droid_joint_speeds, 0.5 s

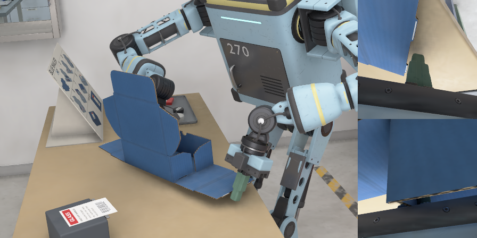R joints 87 33 -94 110 34 -74 87, 501 -100 822, 50 7 -86, -1 100 8, 2. L joints 92 64 -96 111 56 -54 60, 497 311 826, 38 -9 -92, -1 99 -11, 0. Torso joints 447. Base. Camera 1318 1112 1487, -59 -72 -36, -76 64 -5

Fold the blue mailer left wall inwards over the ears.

[0.01, -0.03, -0.03, -0.03, 0.00, -0.04, -0.02, 1.00, 0.04, 0.06, 0.02, 0.03, 0.23, 0.19, -0.06, 1.00, 0.003, 0.000, 0.000, 0.000]
